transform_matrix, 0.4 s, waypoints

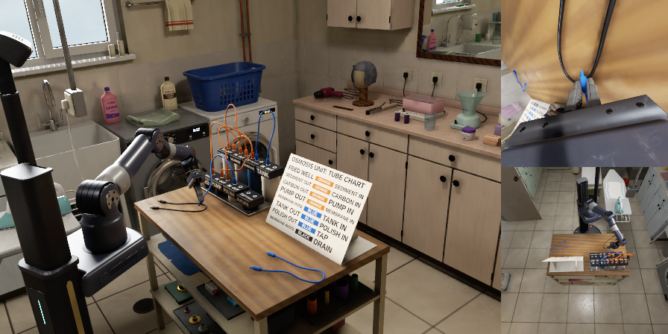R 621 19 24, -33 -52 -79, 42 67 -61, 12. Base. Camera -859 -1200 935, 78 50 -37, 51 -86 -6
matrix: -0.842 0.422 -0.335 0.621 0.539 0.666 -0.515 0.019 0.005 -0.615 -0.789 0.024; gripper: 0.012
base: 0.000 0.000 0.000

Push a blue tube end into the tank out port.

matrix: -0.877 0.438 -0.197 0.593 0.473 0.720 -0.507 0.026 -0.080 -0.538 -0.839 0.099; gripper: 0.000
